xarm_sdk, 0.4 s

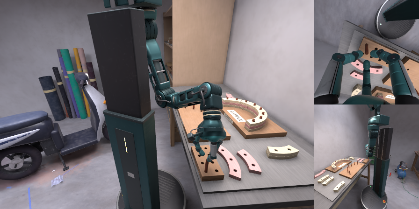R -144 -390 135, 0 1 -100, 91 42 0, 22, tips 0 -19 152, 17 10 152, -17 10 152. Base. Camera -622 -445 573, 79 44 -43, 47 -88 -5
arm.set_servo_cartesian([-143.6, -389.5, 135.3, 179.9, -0.3, 115.1])
arm.set_gripper_position(129)
arm.move_thumb(0.0, -19.4, 151.9)
arm.move_index(17.1, 9.9, 152.0)
arm.move_middle(-16.8, 9.7, 152.1)
base.move(0.0, 0.0, 0.0)

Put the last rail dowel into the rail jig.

arm.set_servo_cartesian([-143.8, -389.7, 102.7, 179.9, -0.3, 115.1])
arm.set_gripper_position(126)
arm.move_thumb(0.0, -18.8, 152.0)
arm.move_index(17.0, 10.3, 151.9)
arm.move_middle(-16.6, 10.3, 152.1)
base.move(-0.1, 0.0, 0.0)
